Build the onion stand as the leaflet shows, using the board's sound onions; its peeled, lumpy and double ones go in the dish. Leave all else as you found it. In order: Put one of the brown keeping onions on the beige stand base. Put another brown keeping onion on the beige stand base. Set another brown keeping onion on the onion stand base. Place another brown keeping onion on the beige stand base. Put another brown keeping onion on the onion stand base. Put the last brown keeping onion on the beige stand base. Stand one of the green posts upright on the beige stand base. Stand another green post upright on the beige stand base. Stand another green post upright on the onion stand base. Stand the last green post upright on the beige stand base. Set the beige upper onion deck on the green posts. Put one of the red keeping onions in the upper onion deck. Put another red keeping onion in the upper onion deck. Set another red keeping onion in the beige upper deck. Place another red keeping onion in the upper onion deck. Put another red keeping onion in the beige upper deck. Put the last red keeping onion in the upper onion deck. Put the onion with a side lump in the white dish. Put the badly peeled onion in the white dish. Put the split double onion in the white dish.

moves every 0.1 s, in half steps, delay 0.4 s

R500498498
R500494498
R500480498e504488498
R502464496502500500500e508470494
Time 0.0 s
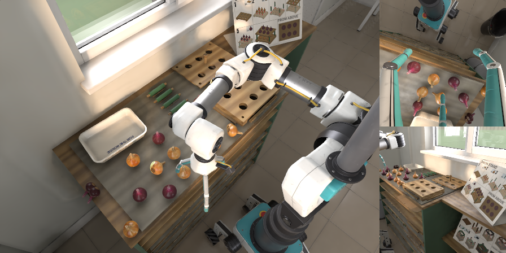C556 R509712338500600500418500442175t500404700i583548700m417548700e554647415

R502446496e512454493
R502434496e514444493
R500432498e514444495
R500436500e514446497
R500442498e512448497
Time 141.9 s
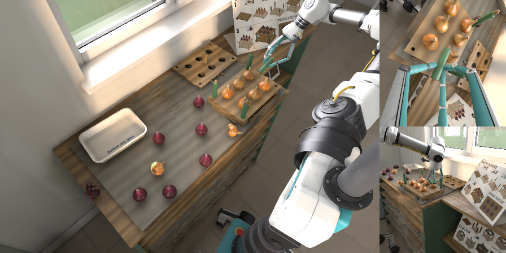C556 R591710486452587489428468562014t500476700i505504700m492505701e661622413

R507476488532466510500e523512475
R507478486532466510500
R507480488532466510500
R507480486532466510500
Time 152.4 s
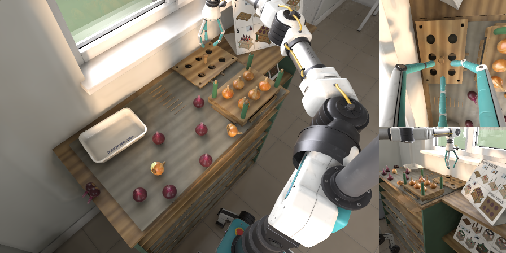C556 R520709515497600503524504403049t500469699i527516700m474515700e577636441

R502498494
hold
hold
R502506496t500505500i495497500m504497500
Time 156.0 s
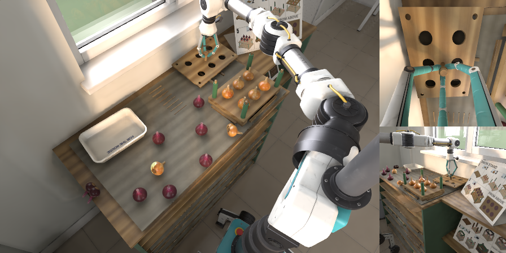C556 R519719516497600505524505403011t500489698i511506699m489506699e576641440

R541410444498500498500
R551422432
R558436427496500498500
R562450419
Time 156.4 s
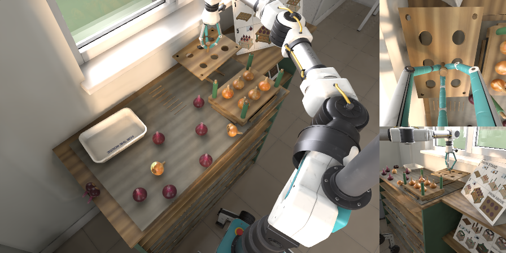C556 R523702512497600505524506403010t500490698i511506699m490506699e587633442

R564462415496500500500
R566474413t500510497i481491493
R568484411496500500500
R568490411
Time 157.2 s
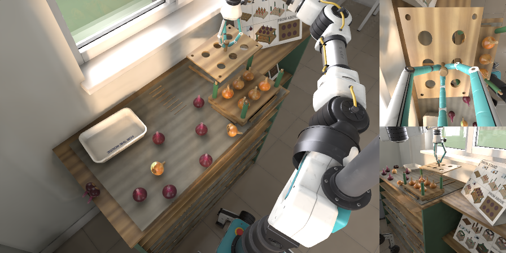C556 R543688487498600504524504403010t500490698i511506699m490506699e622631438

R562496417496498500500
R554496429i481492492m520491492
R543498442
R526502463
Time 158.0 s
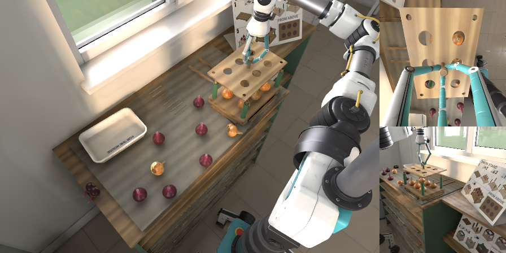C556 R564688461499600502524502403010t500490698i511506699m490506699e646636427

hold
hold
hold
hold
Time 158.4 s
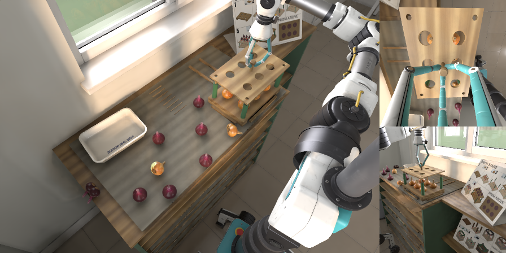C556 R565689460499600501524501403010t500490698i511506699m490506699e647636426

hold
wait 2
Rm520492492
R502496494
hold
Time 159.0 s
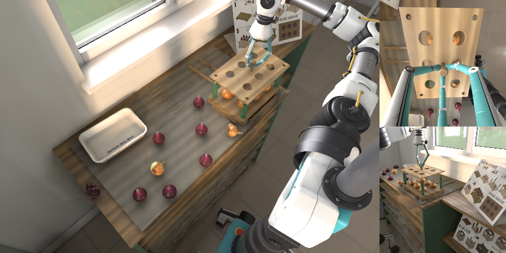C556 R565689460499600501524501403010t500490698i511506699m490506699e646636427

hold
R502494496
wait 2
R500498498498502500500
R498502502494502498500
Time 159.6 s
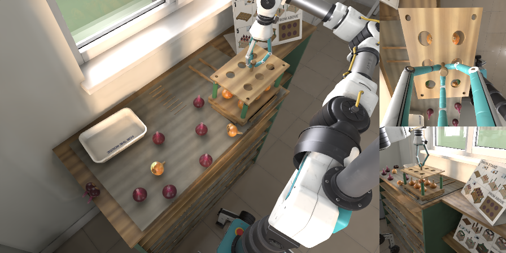C556 R565689459499600501524501403010t500490698i511506699m490507699e647636426

R498506502490502496500
R498508502488500495500
R500510502490500498500
R502510500
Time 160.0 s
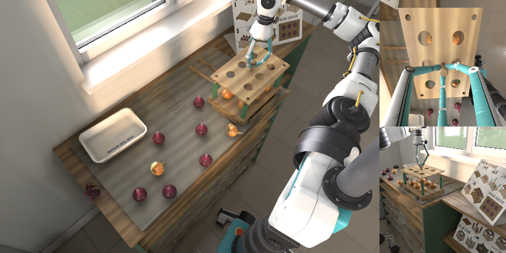C556 R565689459499600500524501403010t500490698i511506699m490507699e646636427

R502510498
R500510496
R500510496
R500510496
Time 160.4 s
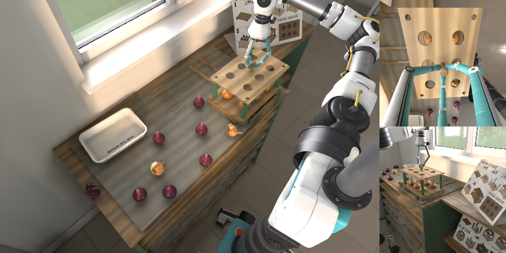C556 R565692460501600493523493403010t500490698i511506699m490507699e644636428

R500508496
R500508496t500509497i480492491
R500508496
R500506498
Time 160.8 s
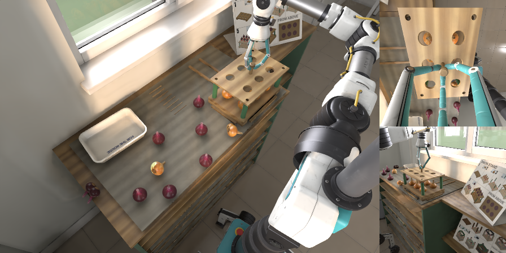C556 R565694460501600493523493403010t500490698i511506699m490507699e644636428

R500502498
hold
R500496496
hold
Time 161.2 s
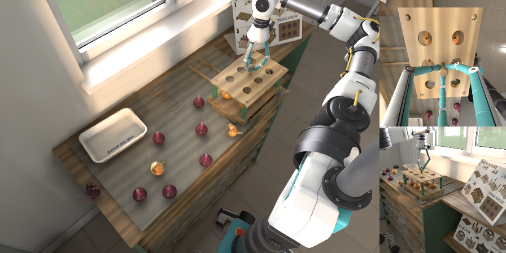C556 R565696460501600494523493403010t500490698i511506699m490506699e645636428

Ri481493492m519492492
R500498496t500504499i491496497m509496497
R500500496t500499500i501500500m500500501
Rm499501500
Rt500498500i501501500m499501500
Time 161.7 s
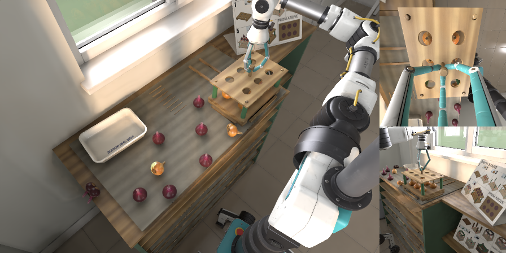C556 R565697460501600494523493403011t500490698i511507699m490507700e645636428

Rt500498500i501501500m498501499
Rt500497500i502502500m497502500
Rt500491501i507504500m492504500
Rt500485501i512507500m488506500
R500490496t500482501i515508500m485508500
R500480496t500481500i516509500m485509500
R482468493t500483500i515508500m485509500
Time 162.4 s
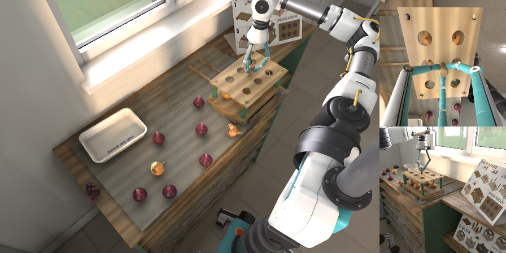C556 R565697460501600494523493403026t500481699i517510700m483510700e645636428

R457460486i510506500
R423464478500502498500
R399476471e424484538
R385490468502506500500
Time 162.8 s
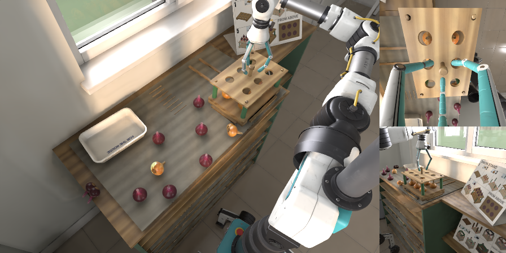C556 R565695460501600494523493403066t500460700i534520700m466520700e644636428

R380500466504508500500
R380508464504510502500
R378514464504512502500
R382526466506514502500
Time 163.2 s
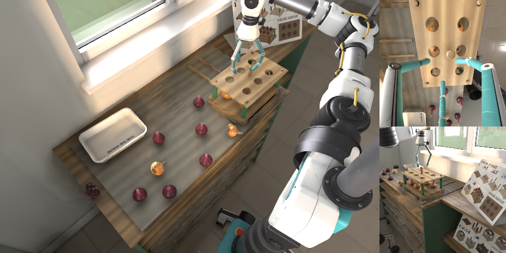C556 R549690456502600494522493403077t500455700i539523700m461523700e632634434

R387538466506514502500
R397556469506512500500
R411576474506512502500e425498510
R433588479504510502500
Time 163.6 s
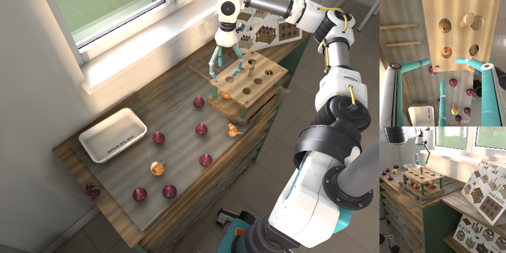C556 R528693451501600496515496401077t500455700i539523700m461523700e614633440

R457592486504508502500
R476578491
R490558494
R498534496
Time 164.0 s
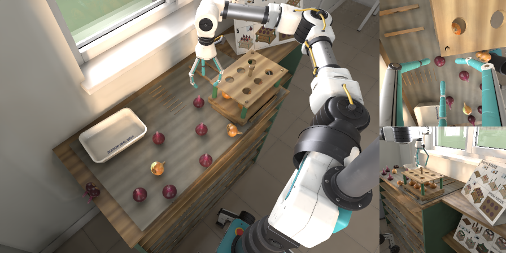C556 R512706446501600499508499400077t500455700i539523700m461523700e600633442

hold
hold
hold
R500498496t500501500i499500500m500499500
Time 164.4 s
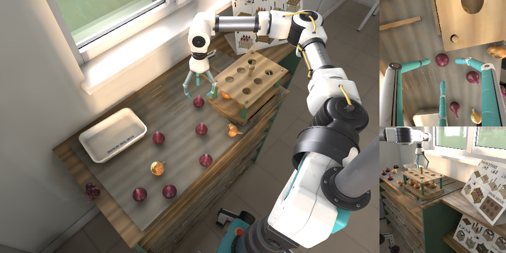C556 R508717446500600500506500400077t500455700i539523700m461523700e597637442

R500506498t500505500i496497500m504497500
R502518500
R504538502t500501500i499499500m501500500
R504556502t500505499i493496499m507497499
R504568502t500501500i498499500m502499500
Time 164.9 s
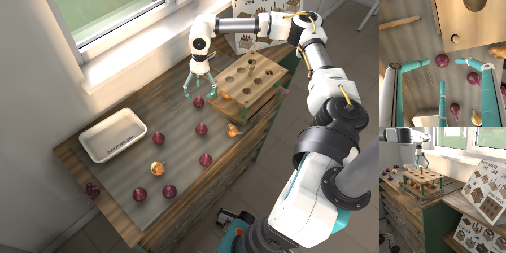C556 R509718446500600500506500400075t500456700i538522700m461522700e597637442

R502568502t500505499i494497499m506496499
R502554500t500499500i502501500m498501500
R502536496
R502518496
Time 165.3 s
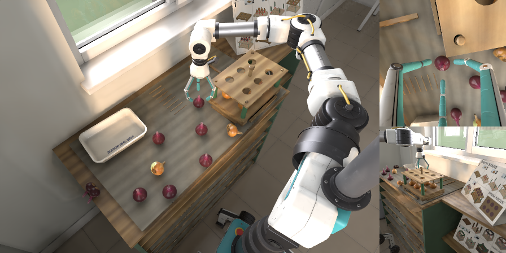C556 R509727446500600500506500400062t500462699i532518699m468519699e597640442

hold
R500500498
hold
hold
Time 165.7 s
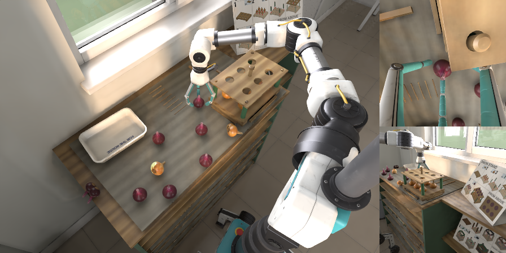C556 R509735447500600500506500400065t500461699i534519699m466520699e596643442

Rt500505500i495498500m505497500
Rt500510500i491495500m509495500
Rt500511500i490494500m510494500
Rt500511500i490494500m499500500
Rt500502499i496498499m504498499
Rt500507498i489493497m512493497
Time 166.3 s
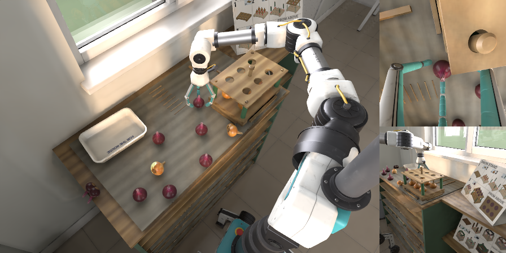C556 R509736447500600500506500400060t500464699i532518699m468518699e596643442

Rt500512496i483488494m522487494
Rt500514496i481488494
R502490496
R502476498
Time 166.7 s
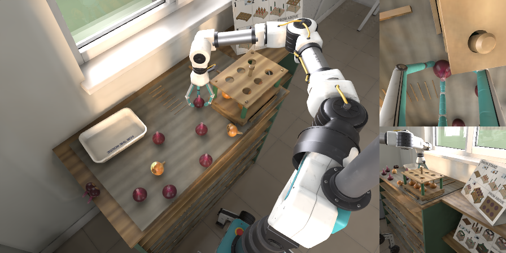C556 R509736447500600500506500400052t500469699i527517700m471517699e596643442

R500450498i481490494
R500420498e510472500
R502394498e510462500
R506374498
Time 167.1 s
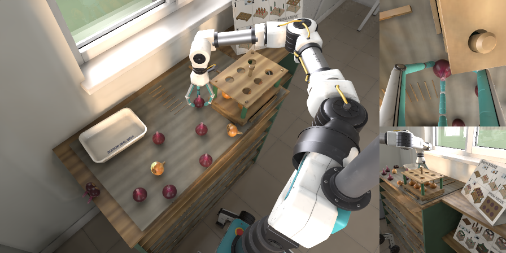C556 R509735447500600500506500400049t500470698i527515699m473516699e596643442

R510366500
R516362505
R529368513
R547380522
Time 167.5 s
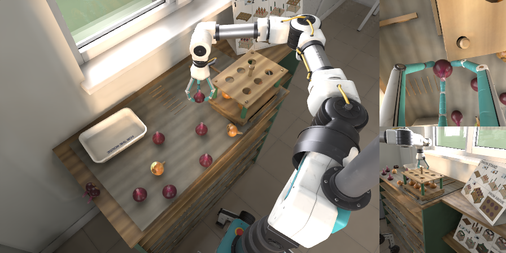C556 R509722447500600500506500400049t500470698i526516699m473516699e598637442

R570410535
R594448549
R611478559
R619494564
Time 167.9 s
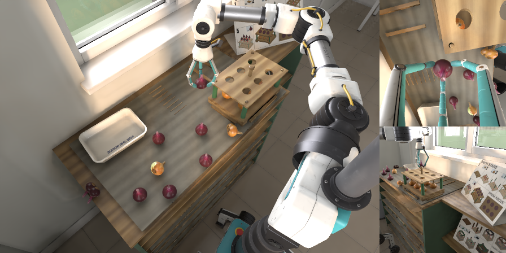C556 R513699449500600500506500400049t500470698i526516699m473516699e603631442

R621496564
R619498564
R619496564
R619498564
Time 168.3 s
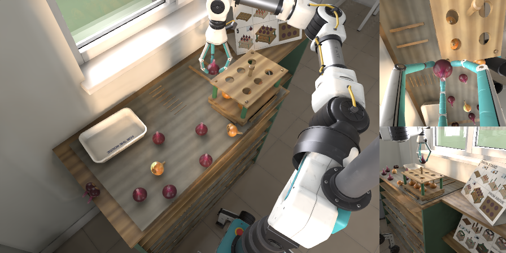C556 R529690458500600500506500400049t500470698i526516699m473516699e617631439

R619502562
R615512562
R596528551
R564548533
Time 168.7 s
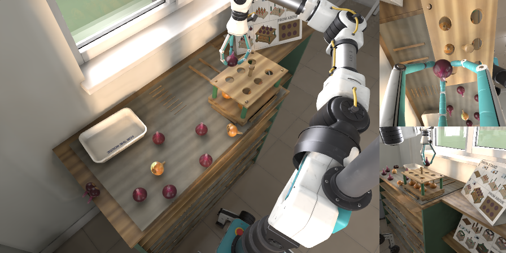C556 R550690470500600500506500400049t500470698i526516699m473516699e632634434

R535554516
R514544503
R504526498
hold
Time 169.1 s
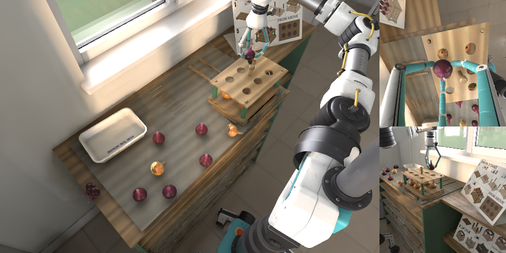C556 R568693481500600499506499400049t500470698i526516699m473516699e641636430

hold
hold
hold
R500498498t500506499i490495498m510494498
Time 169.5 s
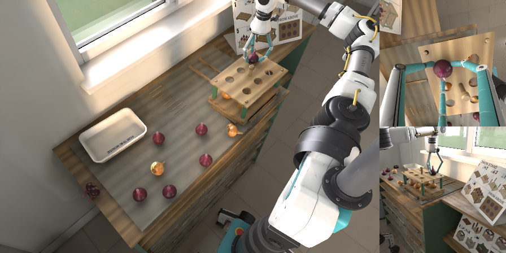C556 R571701482500600500506500400049t500470698i526516699m473516699e643636429

R498500498t500501500i500500501m500500501
Rt500499500i501500500m499500500
Rt500499500i501501500m499501500
Rt500498499i501501499m498501499
R500496496t500498500i502501500m498501500
R500484496t500490501i508505500m493504500
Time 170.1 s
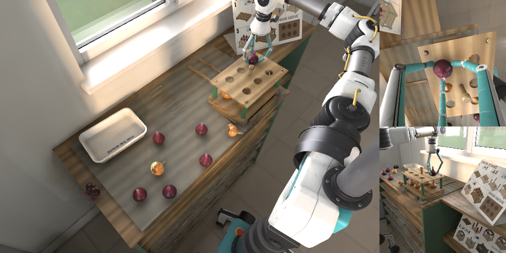C556 R571702482500600500506500400051t500469699i528516700m472517700e643636429

R498468494t500488501i510506500m491505500
R487444479
R470426460
R447426433500494500500
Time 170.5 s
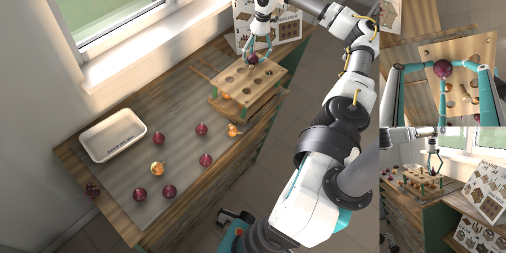C556 R571702482500600500506500400056t500466698i530517700m470518699e643636429

R430438413500490500500
R419458398500484500500
R415470392500480500500e463488518
R413482390498476500500
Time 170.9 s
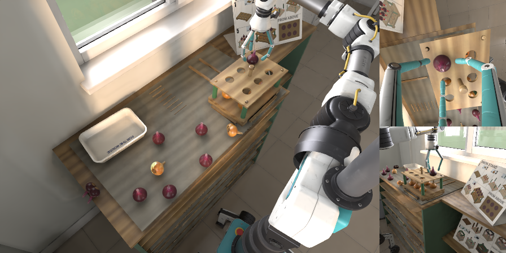C556 R568693479500600500506500400077t500455699i539523699m462522699e641635430

R413490390498472500500
R411496388498468500500
R411498390498466500500
R411498390500466500500
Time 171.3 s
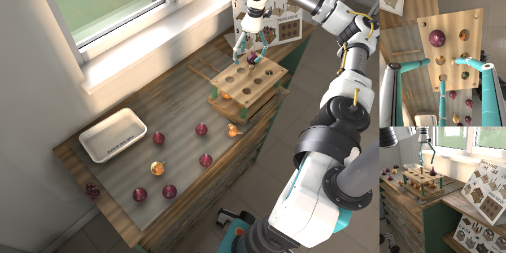C556 R552685459500600501518501402078t500455699i539523699m461522699e635633433

R413502390500464500500
R415510390500464502500
R415522390498466502500
R419540396498468502500
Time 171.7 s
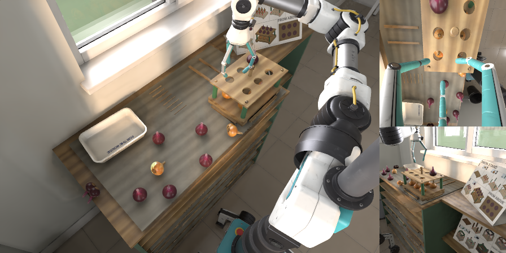C556 R539685443500600500534500406078t500455699i539523699m461522699e623633438

R425558404498470500500
R436582417498474500500e434484507
R449600431500478500500e448484503
R466608452500484502500e464496500
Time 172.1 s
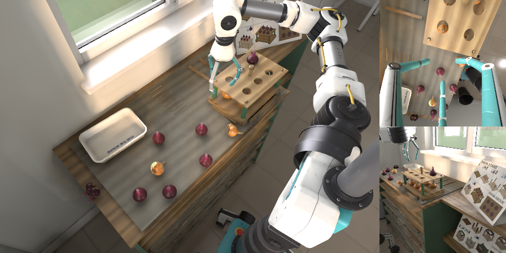C556 R522689422500600500555500417078t500455699i539523699m461522699e606633441

R479606469500488502500e478528501
R491588484
R496560492
R498530496
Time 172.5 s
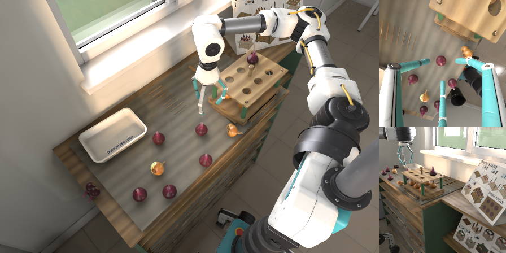C556 R513702410501600501566500425078t500455699i539523699m461522699e594632442

hold
hold
hold
R502506498t500503500i498498500m502499500
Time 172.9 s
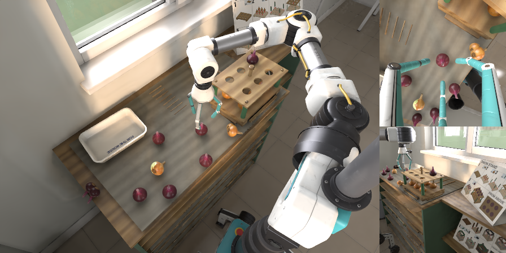C556 R511718408500600500569500427078t500455699i539523699m461522699e592637442

R502518498t500505500i496497500m504497500
R500540498
R500558500t500501500m502499500
R500568500t500507500i491495499m508495499
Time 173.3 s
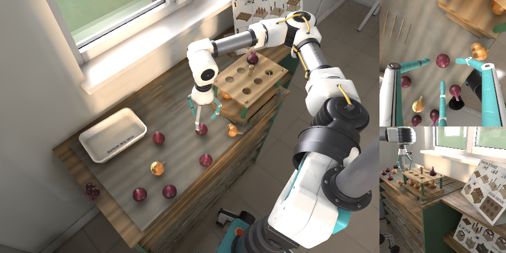C556 R511718408500600500569500427077t500455699i539523699m462522699e592637442

R500568500t500502500i497499500m503499500
R500554498t500508499i491495499m509495499
R500538498t500497501i504502501m496502501
Rt500497501
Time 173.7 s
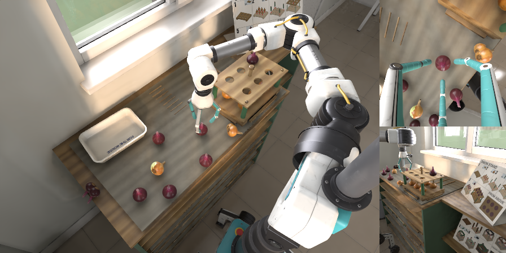C556 R511727408500600500569500427066t500460699i534519699m466519699e591641442

R502506498
hold
hold
hold
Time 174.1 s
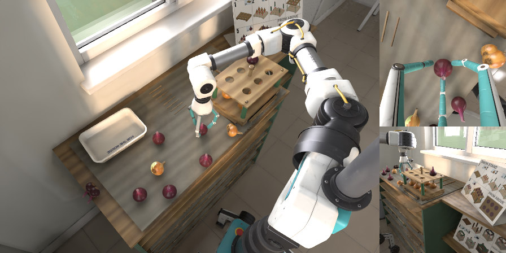C556 R511735408500600500569500427062t500462700i532518700m468518700e590644442

Rt500503500i497499500m503499500
Rt500509500i492496500m508496500
Rt500513500i489494500m511494500
Rt500513500i489494500m511494500
Rt500502499i496498499m503498499
Rt500507497i489493496m511493496
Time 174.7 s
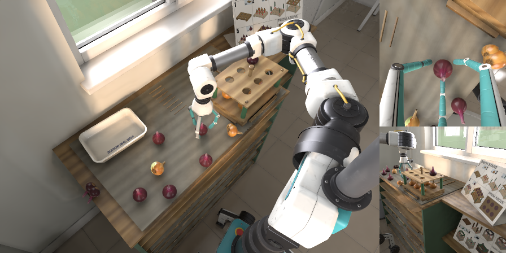C556 R511736408500600500569500427063t500462700i533519700m467519700e590644442

Rt500513495i481489493m518489493
Rt500516496i480488494m520489494
R500494496t500515496i480489494
R500482496
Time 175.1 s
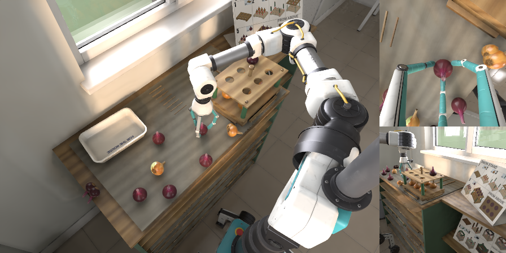C556 R511736408500600500569500427050t500469700i527516700m472516700e590644442

R500462498e510480502
R502434500
R504408500
R508384502
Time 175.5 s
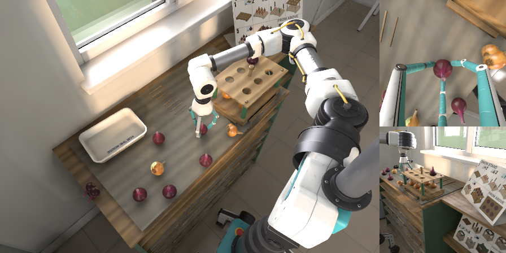C556 R511735408500600500569500427048t500471699i527515700m473516699e591644442

R516370507
R525364513
R535366522e548456496
R546372532
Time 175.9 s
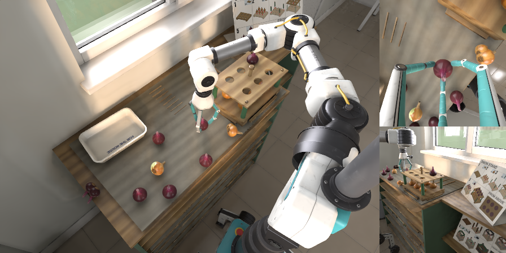C556 R511721409500600500569500427048t500471699i527515700m473516699e593638442

R560382541
R576400550
R589418560
R599442569
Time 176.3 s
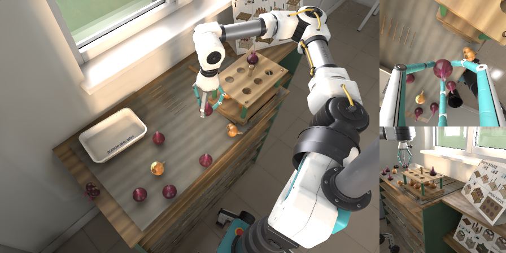C556 R517698413499600500569501427048t500471699i527515700m473516699e600630442

R607462573
R610478577
R612488578
R612494578
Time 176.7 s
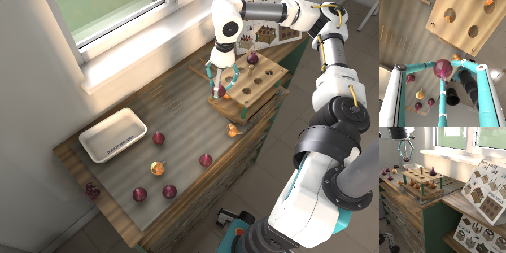C556 R533683425499600500569500427048t500471699i527515700m473516699e617629439

R612498578
R612502578
R612506578e581526450
R612514578t500513497i479490494m519488494
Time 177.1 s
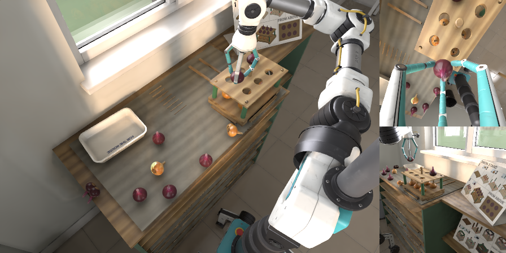C556 R553681439499600500569500427048t500471699i527515700m473516699e636633433

R610524575
R603542569
R591560561
R564574543
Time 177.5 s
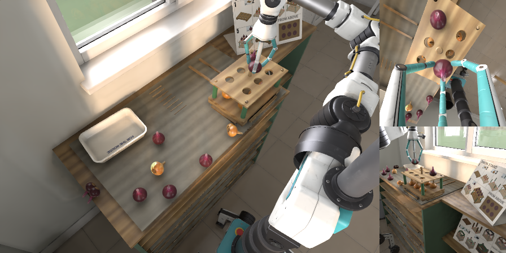C556 R570682452499600500569500427048t500471699i527516700m473516699e650637424

R537574524
R516560509
R504540500i480489494m520490494
hold
